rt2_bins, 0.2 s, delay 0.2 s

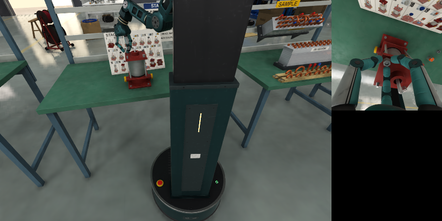R 417 381 991, 0 -4 -100, -2 -100 4, 24, tips 0 -20 152, 17 10 152, -18 10 152. Base. Camera -659 124 1328, 79 2 -62, 0 -100 -3

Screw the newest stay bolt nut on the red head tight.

0 128 128 128 130 128 213 208 128 128 128 128 128 128 128 128 128 128 128 128
